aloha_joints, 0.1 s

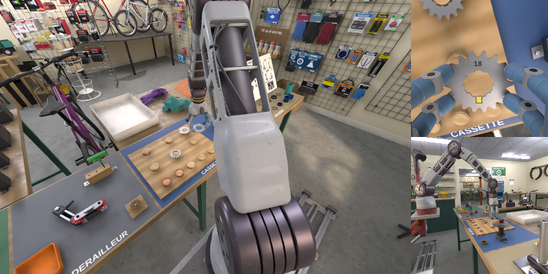R joints 32 42 97 0 40 76, 721 -312 106, 0 0 -100, -32 -95 0, 52, tips 19 -33 146, 18 34 147, -18 34 147, -18 -36 147. Torso joints 515. Base. Camera 212 132 631, 54 -52 -67, -70 -72 0
[0.560, 0.740, 1.701, 0.001, 0.700, 1.331, 0.41, 0.019, -0.033, 0.146, 0.018, 0.034, 0.147, -0.018, 0.034, 0.147, -0.018, -0.036, 0.147, 0.515, 0.000, 0.000, 0.000]

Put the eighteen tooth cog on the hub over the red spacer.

[0.622, 0.727, 1.616, -0.010, 0.808, 1.180, 0.29, 0.018, -0.020, 0.143, 0.018, 0.013, 0.142, -0.018, 0.013, 0.142, -0.018, -0.013, 0.142, 0.515, 0.000, 0.000, 0.000]
